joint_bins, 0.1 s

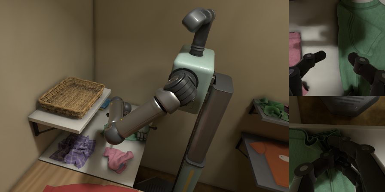R joints -14 12 -30 105 -47 -86 -22, 261 -67 823, -1 0 -100, -20 98 0, 0, tips 0 -3 144, 23 -5 144, 0 9 149, -23 -4 144. L joints 42 23 -77 100 -69 -55 -120, 431 20 904, 26 -11 -96, 6 -99 13, 36, tips 0 28 145, 23 -103 129, 0 -26 146, -23 -101 131. Torso joints 934. Base. Camera 49 944 1833, 20 -82 -53, -94 -31 13

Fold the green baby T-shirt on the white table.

129 129 124 128 130 128 131 0 128 128 128 128 128 128 128 128 128 128 128 128 128 128 128 128 128 128 128 73 128 128 128 128 128 128 128 128 128 128 128 128 128 128 128 128
